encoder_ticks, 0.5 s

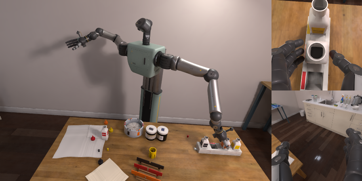R joints 87 126 -57 134 -46 -9 -155, 436 -557 609, 92 -22 -34, -22 -97 3, 126, tips 0 -75 145, 23 74 147, 0 74 147, -23 74 147. L joints 89 98 -143 74 -52 -19 -70, 68 824 88, -38 43 -82, 79 61 -4, 59, tips 0 39 145, 23 -38 146, 0 -38 147, -23 -37 147. Torso joints 831. Base. Camera 1212 829 1007, -69 -54 -49, -64 77 5
3033,3478,1394,3577,1523,1947,288,126,0,-75,145,23,74,147,0,74,147,-23,74,147,3063,3161,424,2885,1459,1832,1253,59,0,39,145,23,-38,146,0,-38,147,-23,-37,147,831,0,0,2048

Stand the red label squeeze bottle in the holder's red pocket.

3033,3478,1395,3577,1522,1948,288,126,0,-75,145,23,74,147,0,74,147,-23,74,147,2992,3171,505,2902,1451,1826,1250,67,0,43,144,23,-41,146,0,-41,147,-23,-41,147,831,0,0,2048
